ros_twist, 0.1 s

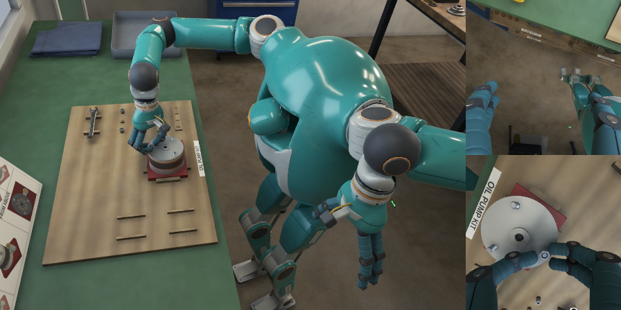R 433 -153 91, 0 1 -100, 93 38 0, 13, tips 0 -16 130, 12 14 130, -12 14 131. L 233 399 265, 1 0 -100, 0 -100 0, 126, tips 0 75 145, 12 -74 147, -12 -74 147. Base. Camera 602 619 822, -36 -62 -69, -90 43 7

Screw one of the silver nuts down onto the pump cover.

right_twist: {linear: {x: 0.001, y: -0.006, z: -0.005}, angular: {x: 0.01, y: -0.01, z: 1.98}}
right_gripper: {position: 0.013}
right_thumb: {thumb_x: 0.000, thumb_y: 0.000, thumb_z: 0.000}
right_index: {index_x: 0.000, index_y: 0.000, index_z: 0.000}
right_middle: {middle_x: 0.000, middle_y: 0.000, middle_z: 0.000}
left_twist: {linear: {x: 0.000, y: 0.000, z: 0.000}, angular: {x: 0.00, y: 0.00, z: 0.00}}
left_gripper: {position: 0.126}
left_thumb: {thumb_x: 0.000, thumb_y: 0.000, thumb_z: 0.000}
left_index: {index_x: 0.000, index_y: 0.000, index_z: 0.000}
left_middle: {middle_x: 0.000, middle_y: 0.000, middle_z: 0.000}
cmd_vel: {linear: {x: 0.000, y: 0.000}, angular: {z: 0.00}}
